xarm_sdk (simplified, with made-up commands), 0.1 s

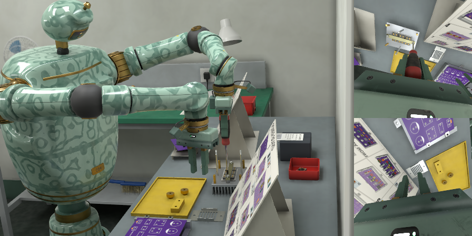R 545 6 174, -1 -1 -100, -100 -7 1, 25. L 507 225 215, -3 -1 -100, 43 -90 -1, 29. Base. Camera 1336 -1172 754, -56 78 -29, 82 56 -8
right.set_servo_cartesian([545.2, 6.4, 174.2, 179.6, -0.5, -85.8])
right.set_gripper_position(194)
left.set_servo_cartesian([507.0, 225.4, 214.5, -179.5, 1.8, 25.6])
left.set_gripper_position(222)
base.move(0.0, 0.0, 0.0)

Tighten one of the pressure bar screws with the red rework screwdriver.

right.set_servo_cartesian([545.1, 6.5, 174.2, 179.7, -0.5, -85.8])
left.set_servo_cartesian([507.1, 225.8, 208.8, -179.5, 1.8, 24.3])
left.set_gripper_position(150)
base.move(0.0, -0.2, 0.0)
